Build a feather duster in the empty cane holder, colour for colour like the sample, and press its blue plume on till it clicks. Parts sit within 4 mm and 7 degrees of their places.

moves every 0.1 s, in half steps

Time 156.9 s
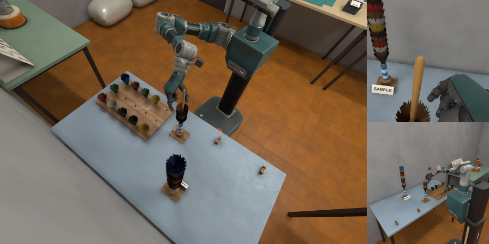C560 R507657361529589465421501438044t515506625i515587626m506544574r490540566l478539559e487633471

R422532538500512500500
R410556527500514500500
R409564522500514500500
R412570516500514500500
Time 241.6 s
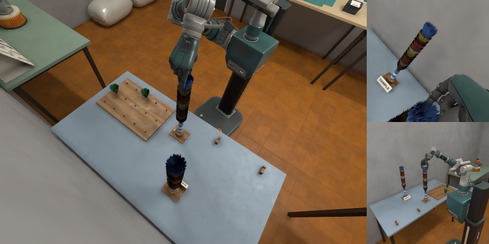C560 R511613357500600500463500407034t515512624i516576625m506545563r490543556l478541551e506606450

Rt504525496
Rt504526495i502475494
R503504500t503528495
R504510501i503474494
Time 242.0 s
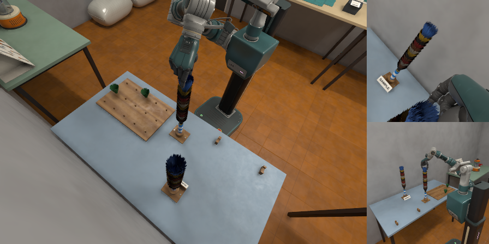C560 R511614357500600500463500407034t517512624i515576625m506545563r490543556l478541551e505606450

R504512501t501528495
R503510500
R503510500
R503512500e496500505
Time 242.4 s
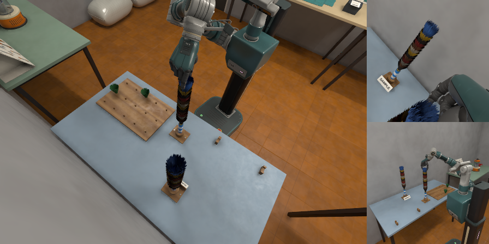C560 R511615357500600499463499407033t516512624i516576625m506545563r490543556l478541551e504607450

R503514500
R501516498
hold
hold
R501516498
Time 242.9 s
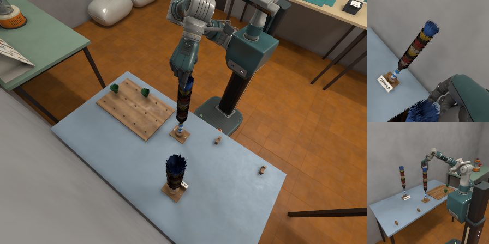C560 R511615357500600499463499407033t516513624i516576625m506545563r490543556l478541551e504606451

hold
hold
R501506498
R501498498
R503492497
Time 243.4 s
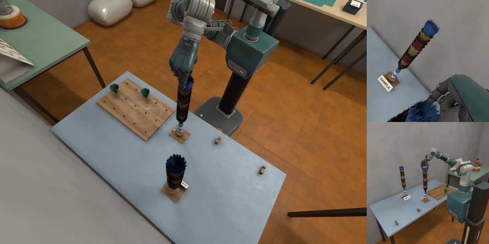C560 R511615357500600500463500407033t516513624i516577626m506545563r490543556l478541551e505606451

R503486500
hold
hold
hold
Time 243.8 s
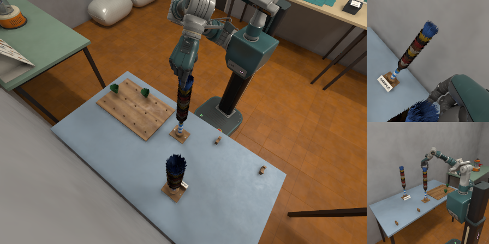C560 R511614357500600500463500407033t516513624i516577626m506545563r490543556l478541551e505605450

hold
R503502500
R503506500
R503506500
R503504500
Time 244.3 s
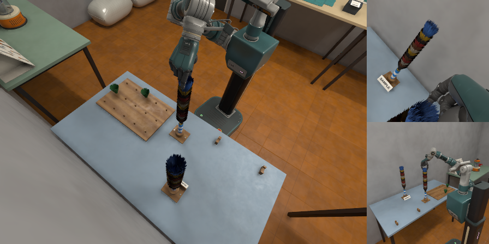C560 R511615357500600500463500407033t516513624i516577626m506545563r490543556l478541551e505606451

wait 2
R504498501
hold
Rt501521497i501480495
Rt500507499i500493499
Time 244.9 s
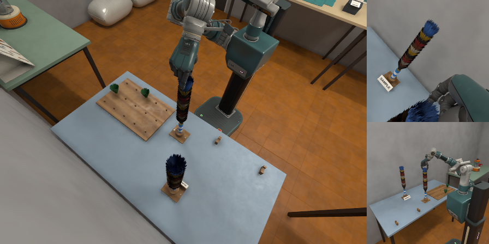C560 R511615357500600500463500407034t516512624i515577626m506545563r490543556l478541551e505606451

Rt500499500i500501500
Rt500499500i501501500
Rt500498500i501501500
Rt500498500i501502500
Rt500495500i500506500m500499502r500499501l500499501
Rt499493500i499510500m500499505r500499502
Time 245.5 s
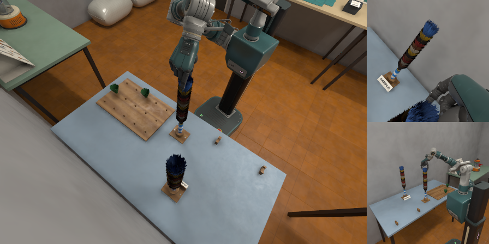C560 R511615357500600500463500407039t516509624i516580626m506545563r490543556l478541551e505606451

Rt499496500m500500506r500498506l500499504
Rm500500506r500499504
R503496500m500500506r500499507l501499506
R503476500m500499505r500499505
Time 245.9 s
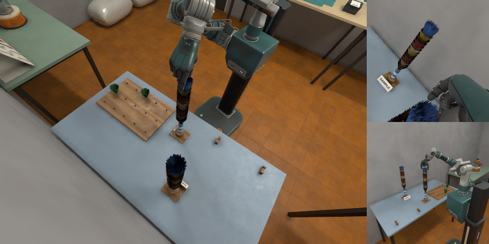C560 R511615357500600500463500407048t515504624i515589626m506544571r490541562l478540556e505606451

R500452506r500499503l501499504
R491434529r500500501
R474432557r500500501
R456452584
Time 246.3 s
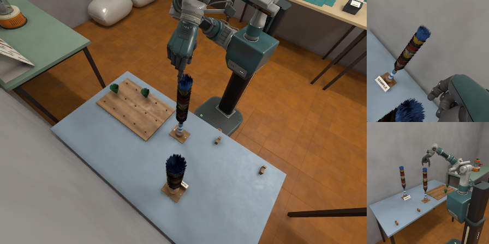C560 R509604361500600500463500407047t515504624i515589626m506543574r490540565l479539559e507601453

R449476591
R457494579
R472498556
R489500528
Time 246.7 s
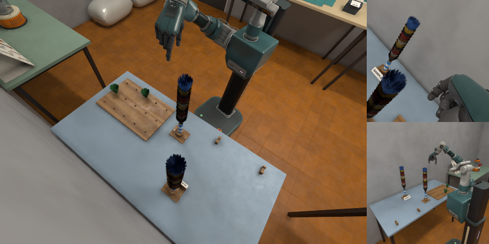C560 R499600379500600499463499407047t515504624i515589626m506543574r490540566l479539560e501603466

hold
hold
hold
hold
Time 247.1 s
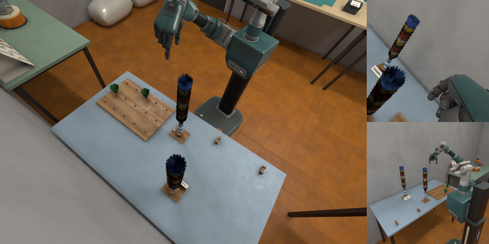C560 R498600380500600500463500407047t515504624i515589626m506543574r490540566l479539560e501603466

hold
hold
hold
hold
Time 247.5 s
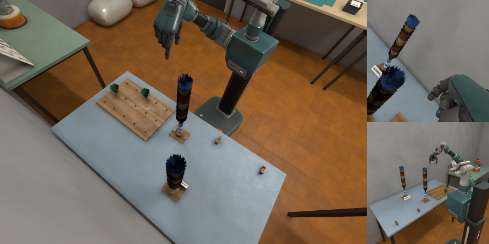C560 R498600380500600500463500407047t515504624i515589626m506543574r490540566l479539560e501603466

hold
hold
hold
hold
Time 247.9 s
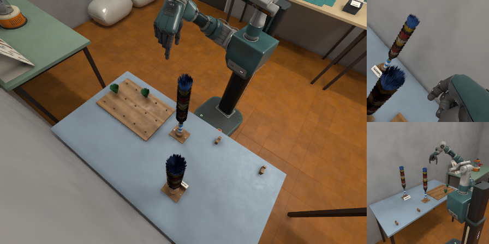C560 R498600380500600500463500407047t515504624i515589626m506543574r490540566l479539560e501603466

done
